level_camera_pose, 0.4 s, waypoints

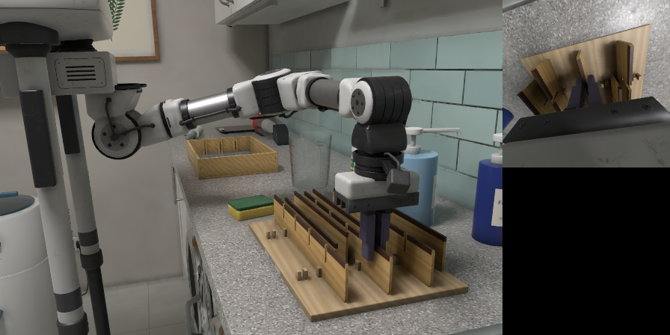R 176 277 570, 0 100 1, -97 0 -24, 9. Base. Camera 1248, -1 24 97, 100 3 0
R544569392500600501403500476009 B500500500

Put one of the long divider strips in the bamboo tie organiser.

R544568392500600501403500476000
